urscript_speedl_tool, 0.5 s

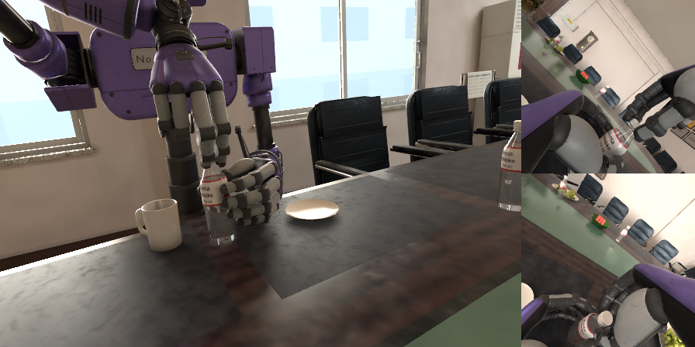R -122 126 669, -1 100 -2, 33 -1 -94, 44, tips 26 47 218, 42 117 219, 11 117 219, -17 71 116, -37 68 104. L -113 213 672, -65 2 -76, -76 8 65, 52, tips 29 -42 218, 37 -120 219, 7 -120 219, -22 -119 212, -48 -118 191. Camera 334, -2 26 97, 100 9 0

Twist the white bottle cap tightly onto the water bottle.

speedl(in_tool([-0.001, 0.001, 0.000, 0.00, -0.01, 0.00]), a=5) # right
rq_move(202) # right
set_thumb([0.000, 0.011, -0.002]) # right
set_index([0.000, -0.010, 0.001]) # right
set_middle([0.000, -0.008, 0.000]) # right
set_ring([0.000, 0.000, 0.000]) # right
set_little([0.000, 0.000, 0.000]) # right
speedl(in_tool([0.000, 0.000, 0.000, 0.00, 0.00, 0.00]), a=5) # left
rq_move(198) # left
set_thumb([0.000, 0.000, 0.000]) # left
set_index([0.000, 0.000, 0.000]) # left
set_middle([0.000, 0.000, 0.000]) # left
set_ring([0.000, 0.000, 0.000]) # left
set_little([0.000, 0.000, 0.000]) # left
